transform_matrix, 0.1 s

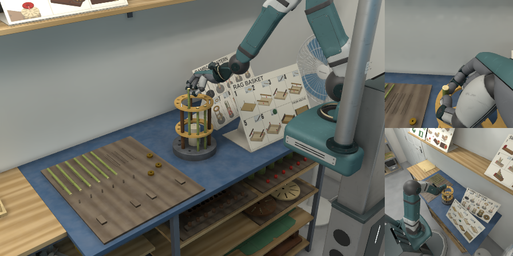R 549 248 1139, 23 62 -75, 96 -28 6, 0, tips 18 36 106, 19 56 108, 6 45 62. Base. Camera -541 1130 1764, 68 -56 -48, -64 -77 -2
matrix: 0.172 0.958 0.229 0.549 0.737 -0.279 0.616 0.248 0.654 0.062 -0.754 1.139; gripper: 0.000; thumb: 0.018 0.036 0.106; index: 0.019 0.056 0.108; middle: 0.006 0.045 0.062
base: 0.000 0.000 0.000

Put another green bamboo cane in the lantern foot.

matrix: 0.173 0.958 0.231 0.550 0.737 -0.281 0.614 0.247 0.653 0.064 -0.755 1.133; thumb: 0.018 0.044 0.102; index: 0.020 0.048 0.104; middle: 0.006 0.045 0.061
